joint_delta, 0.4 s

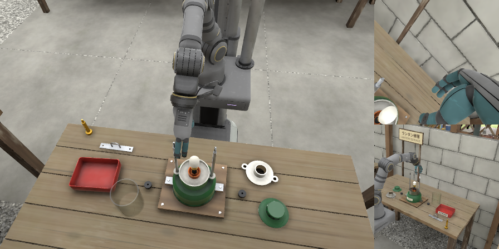R joints 41 16 44 85 -18 47 9, 566 -26 312, 0 -3 -100, 100 -5 0, 41, tips 13 12 104, 18 65 105, 4 66 105. Torso joints 476. Base. Camera 907 44 868, -59 -11 -80, -15 99 -2

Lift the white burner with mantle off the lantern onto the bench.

R491491483676494334527503t500499500i500503500m499501500 B500500500
